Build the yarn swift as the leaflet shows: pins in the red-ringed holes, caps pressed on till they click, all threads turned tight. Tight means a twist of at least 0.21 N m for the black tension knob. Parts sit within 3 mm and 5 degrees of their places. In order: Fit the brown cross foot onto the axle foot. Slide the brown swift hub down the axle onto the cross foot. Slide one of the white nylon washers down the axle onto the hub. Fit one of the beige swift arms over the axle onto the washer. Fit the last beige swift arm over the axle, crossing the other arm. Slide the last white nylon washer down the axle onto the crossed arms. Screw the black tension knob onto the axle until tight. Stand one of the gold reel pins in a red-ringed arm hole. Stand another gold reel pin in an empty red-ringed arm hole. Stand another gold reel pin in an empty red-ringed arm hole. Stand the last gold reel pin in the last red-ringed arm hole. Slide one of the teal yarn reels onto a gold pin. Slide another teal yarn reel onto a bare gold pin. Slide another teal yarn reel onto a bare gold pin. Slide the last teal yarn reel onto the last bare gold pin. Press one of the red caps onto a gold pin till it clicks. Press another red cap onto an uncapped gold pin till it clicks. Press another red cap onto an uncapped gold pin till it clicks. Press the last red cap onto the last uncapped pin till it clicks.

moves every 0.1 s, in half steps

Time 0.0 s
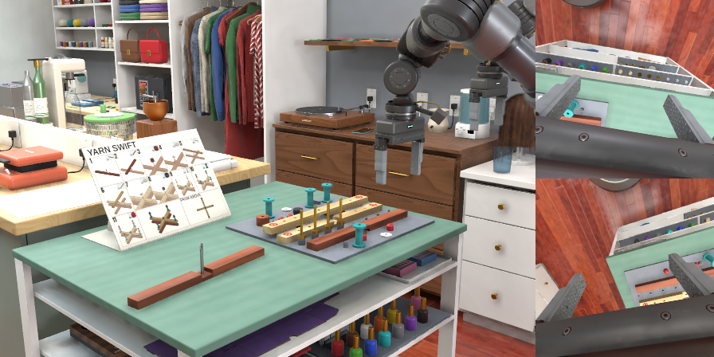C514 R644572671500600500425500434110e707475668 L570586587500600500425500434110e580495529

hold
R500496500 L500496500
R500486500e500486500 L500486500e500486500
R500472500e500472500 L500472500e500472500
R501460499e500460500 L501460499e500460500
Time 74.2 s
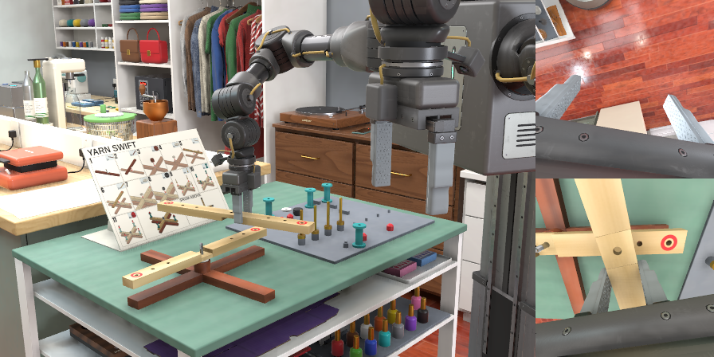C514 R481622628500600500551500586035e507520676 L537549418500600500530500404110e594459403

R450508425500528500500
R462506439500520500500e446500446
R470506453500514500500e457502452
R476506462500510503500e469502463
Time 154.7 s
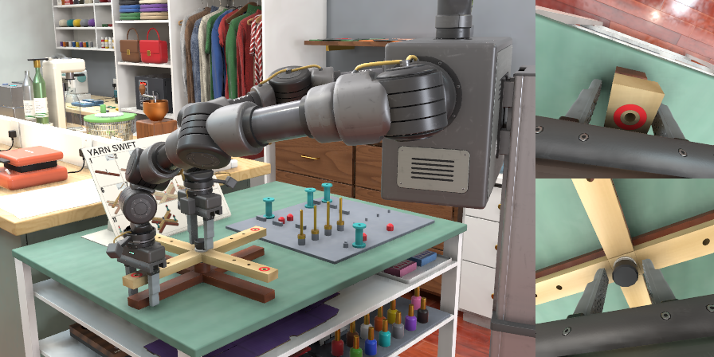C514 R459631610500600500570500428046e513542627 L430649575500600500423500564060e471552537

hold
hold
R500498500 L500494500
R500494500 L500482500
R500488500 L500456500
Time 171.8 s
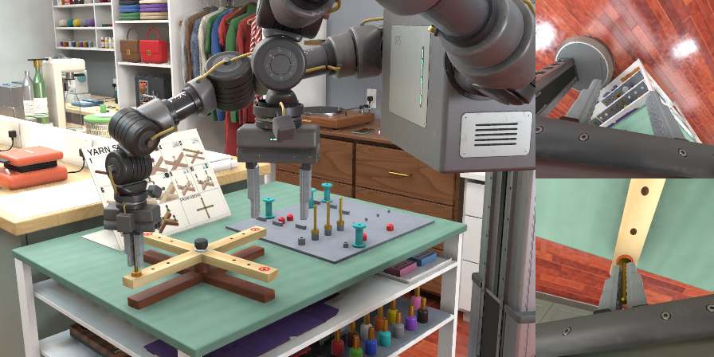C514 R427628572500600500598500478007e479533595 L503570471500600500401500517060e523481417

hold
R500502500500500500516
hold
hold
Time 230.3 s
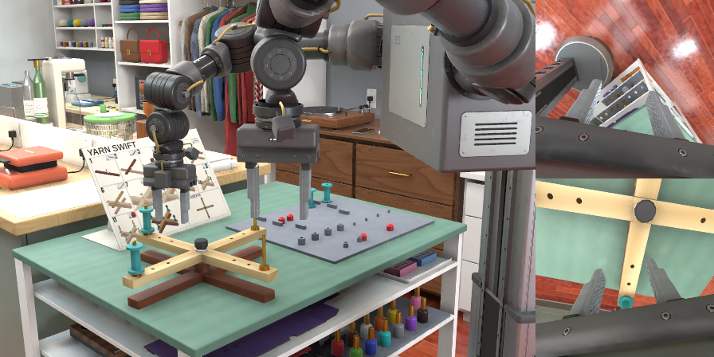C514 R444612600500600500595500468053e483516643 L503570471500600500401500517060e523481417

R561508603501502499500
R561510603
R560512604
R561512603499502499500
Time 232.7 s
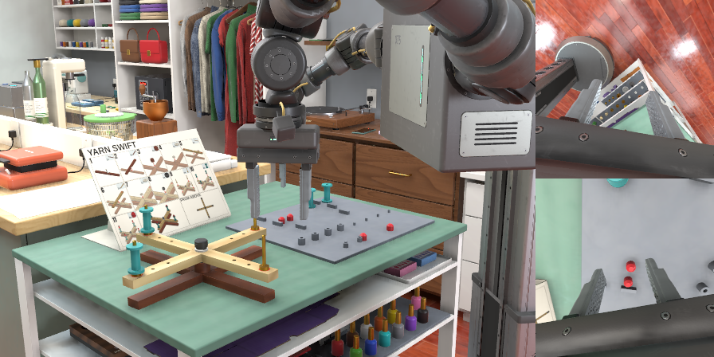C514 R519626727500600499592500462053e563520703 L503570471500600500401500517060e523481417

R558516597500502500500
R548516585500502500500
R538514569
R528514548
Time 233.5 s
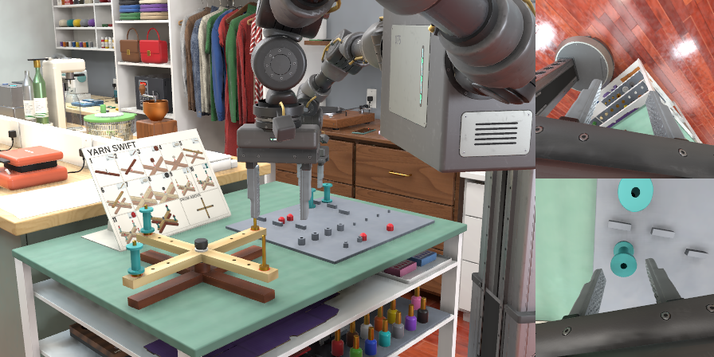C514 R533632749500600499592500461053e556523702 L503570471500600500401500517060e523481417

hold
hold
R500514500501502501500
R499526501
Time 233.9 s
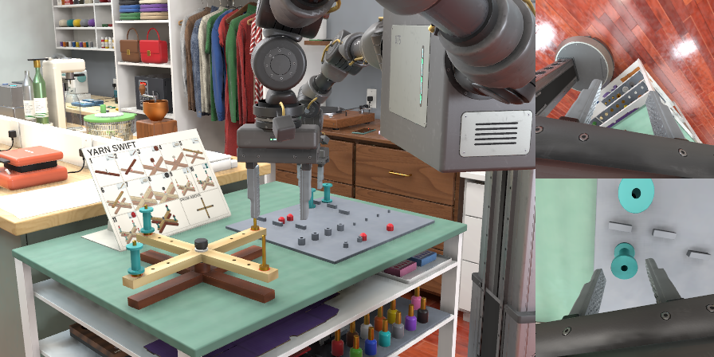C514 R533634749500600500592500460053e556524702 L503570471500600500401500517060e523481417

R499530501501502499500
R499526501
R500516500
hold
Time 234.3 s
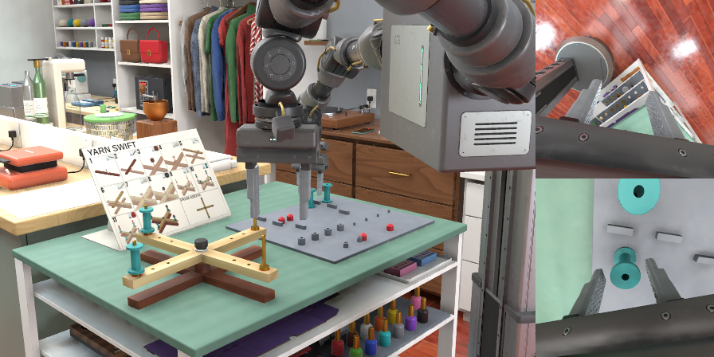C514 R532638750501600500591500459053e552527701 L503570471500600500401500517060e523481417

hold
hold
hold
R500500500500500500460
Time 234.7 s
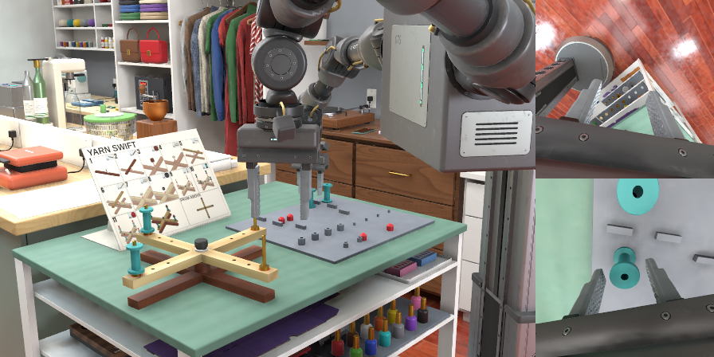C514 R533638749500600500591500459053e552527701 L503570471500600500401500517060e523481417

R500500500500500500460
R500500500500500500460
R500500500500500500460
R501500499500500500467
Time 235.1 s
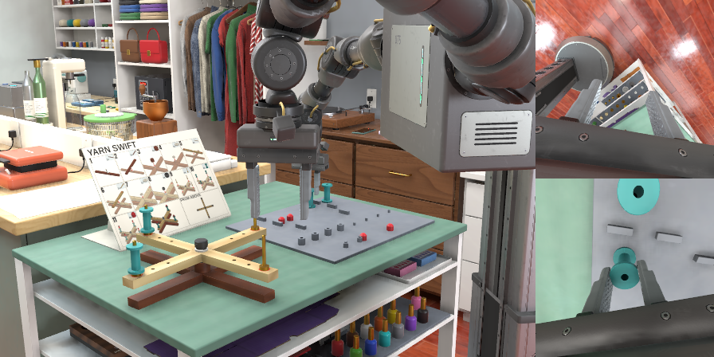C514 R532638749500600500591500459032e552527701 L503570471500600500401500517060e523481417

hold
R500494500
R500482500
R499462496
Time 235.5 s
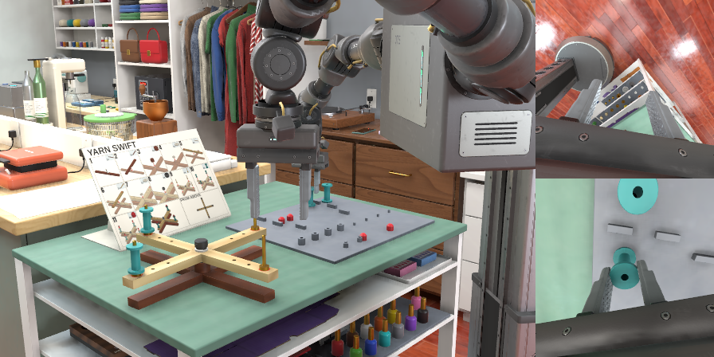C514 R532636750500600501591500459032e553526701 L503570471500600500401500517060e523481417

R496440490
R489430469
R481430439e567462510
R473438414e565464505
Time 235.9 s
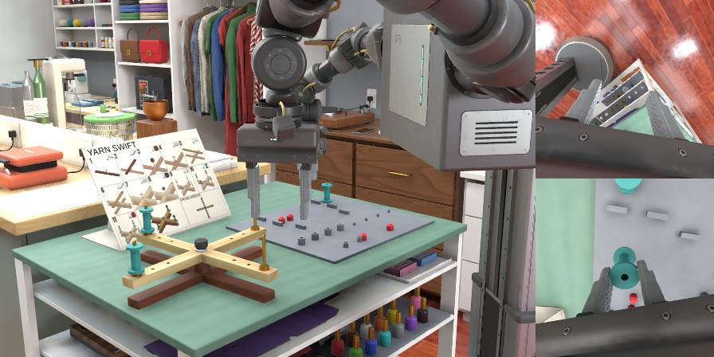C514 R530622741500600501591500459032e564519703 L503570471500600500401500517060e523480417

R469448404
R464460397
R461466394
R463472393497502500500
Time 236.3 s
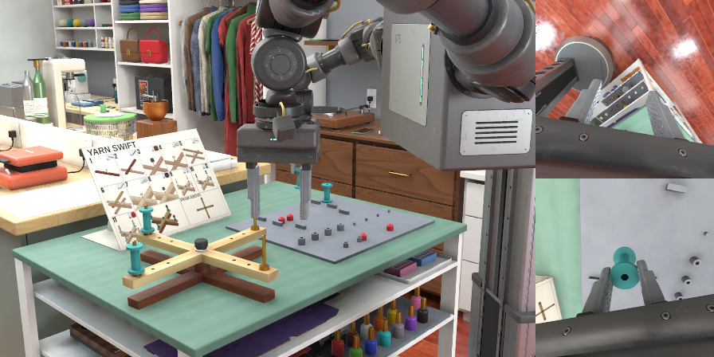C514 R522614721500600501591500459032e573515703 L503570471500600500401500517060e523480417

R464476391
R464478388
R466480390
R467482388500502500500
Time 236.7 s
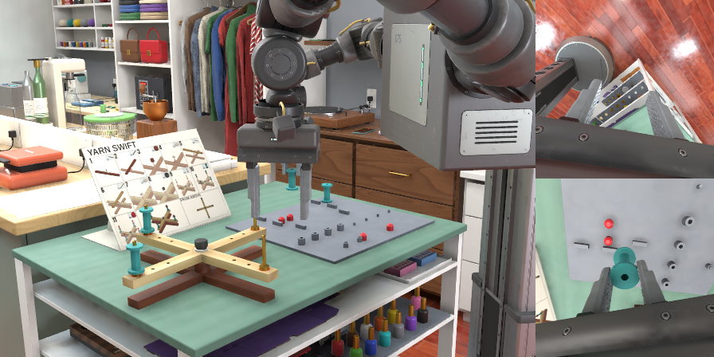C514 R515610699500600501591500458032e571515703 L503570471500600500401500517060e523480417

R467484388
R468484387
R470486388
R473486388
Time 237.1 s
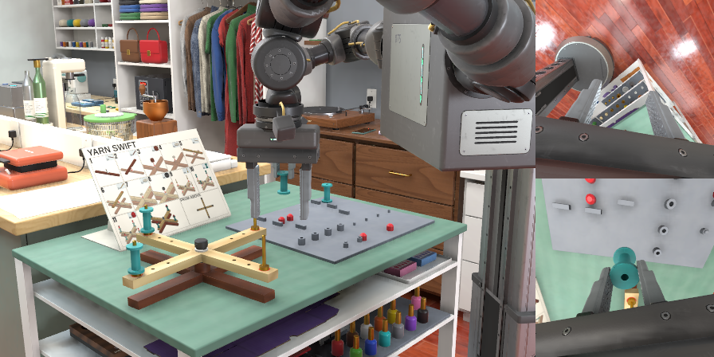C514 R509607677500600501591501458032e561516703 L503570471500600500401500517060e523480417

R474486387
R474486387
R476488388
R478490386499502499500e392502464 Le501500501
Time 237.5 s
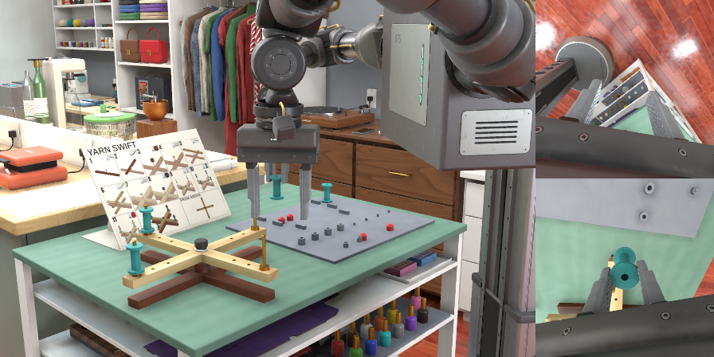C514 R504604654500600501591501458032e543520699 L503570471500600500401500517060e523480417

R480490384e384486452 Le501502501
R481488388e381470441 Le501502499
R483488387e380460428
R484488388e379450411
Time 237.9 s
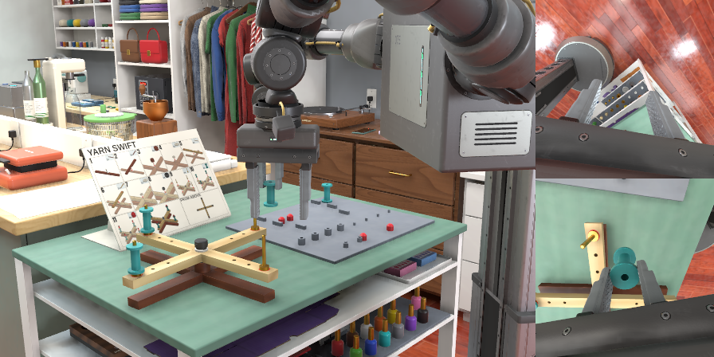C514 R500602631500600501590500457032e518515687 L503570471500600500401500517060e523481417

R485488387e384442399
R487490385e394454391
R488490387e408472386
R490492385499502501500e419484386
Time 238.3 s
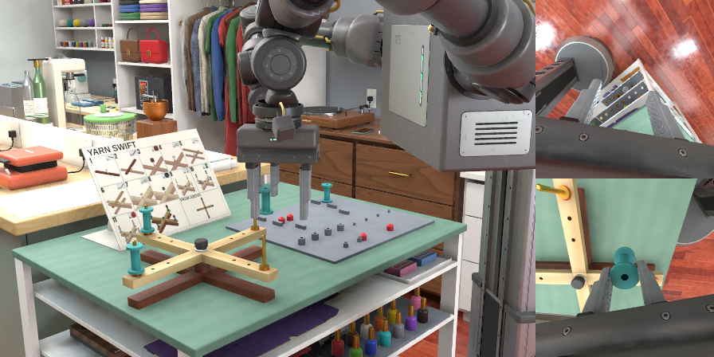C514 R497600608500600501590500457032e496506665 L503570471500600500401500517060e523481417

R490492385
R491494387
R491494390499500499500
R493498405
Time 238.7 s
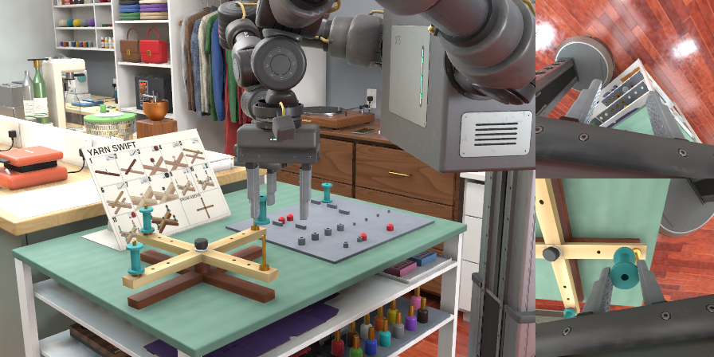C514 R495599585500600501590500456032e483504641 L503570471500600500401500517060e523481417

R494500426
R497504449
R497506466
R499506482
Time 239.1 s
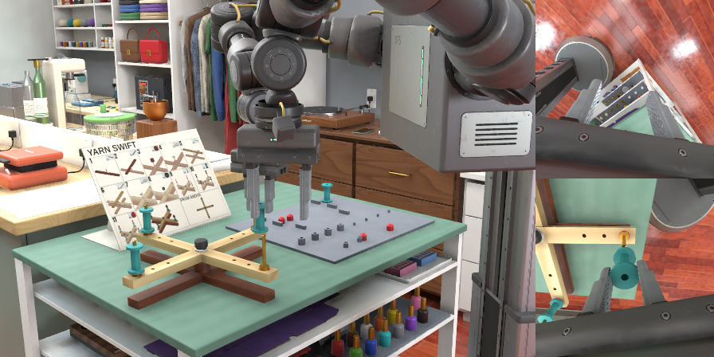C514 R494600575500600500590500456032e480505629 L503570471500600500401500517060e523481417

R499504493
R500502497e500496492
hold
R500500500
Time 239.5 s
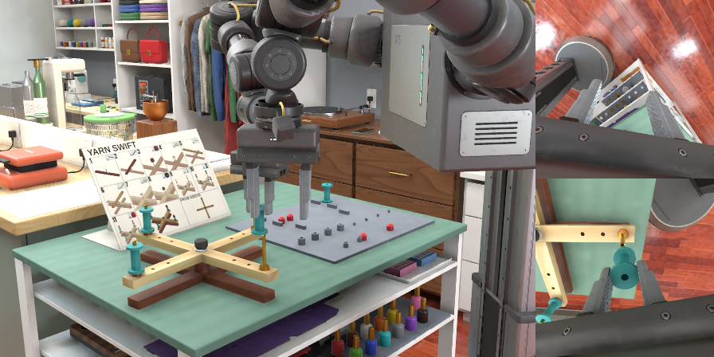C514 R494600575500600500590500456032e479505627 L503570471500600500401500517060e523481417

hold
hold
R504502510
R509502517
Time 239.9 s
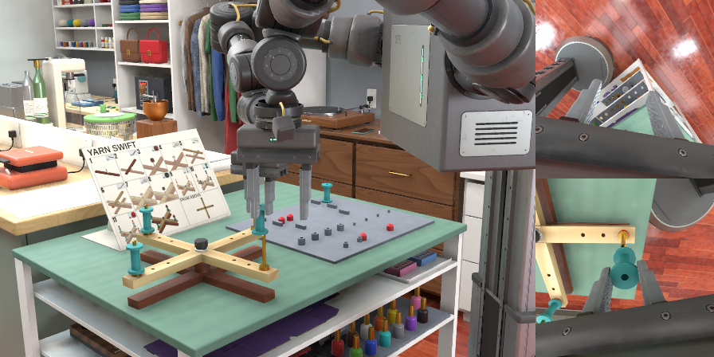C514 R495600576500600500590500456032e479505628 L503570471500600500401500517060e523481417

R511506520
R510510518
R507514513
R501514504
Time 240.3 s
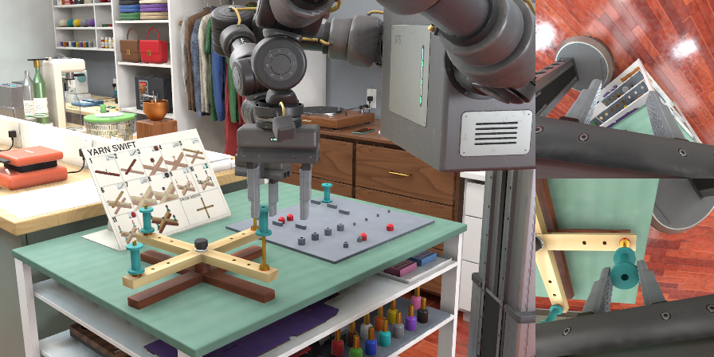C514 R496602579500600500590500456032e480507631 L503570471500600500401500517060e523481417

R500512500
R500510500
hold
hold
